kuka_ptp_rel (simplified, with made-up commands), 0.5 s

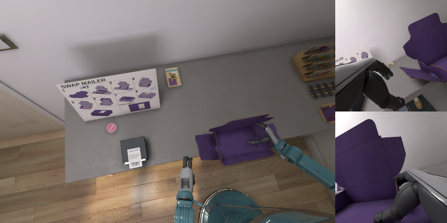R joints 8 29 -30 95 24 3 61, 507 -119 827, 42 82 -39, 89 -30 33, 81, tips 19 -2 124, 21 94 125, 5 95 125. L joints -14 39 6 132 43 -41 17, 427 245 905, 35 -39 -85, -90 11 -42, 63, tips 15 -8 124, 21 -86 125, 4 -86 125. Torso joints 298. Base. Camera 386 373 1812, 34 -11 -93, -31 -95 0

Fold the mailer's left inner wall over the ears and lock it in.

R: GRIP(77.9)
R: SET_thumb({thumb_x 1.2, thumb_y -0.6, thumb_z 0.0})
L: PTP_REL {A1 0.50, A2 -5.02, A3 -3.53, A4 -1.35, A5 -5.83, A6 -0.22, A7 -0.14}
L: GRIP(63.3)
